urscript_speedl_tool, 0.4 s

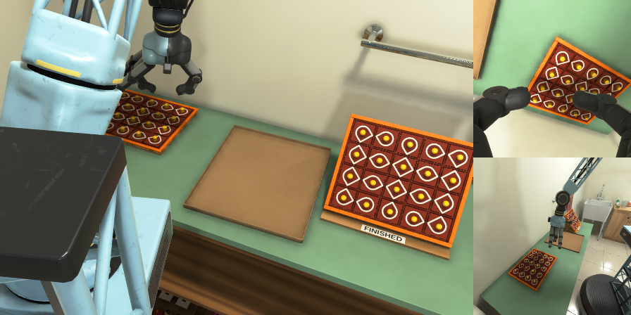R -160 580 948, -11 99 13, -99 -10 -8, 50, tips 0 -38 159, 30 125 157, 0 35 161, -30 125 157. Camera 772, 2 64 77, 100 -4 0

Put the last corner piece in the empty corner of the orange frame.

halt
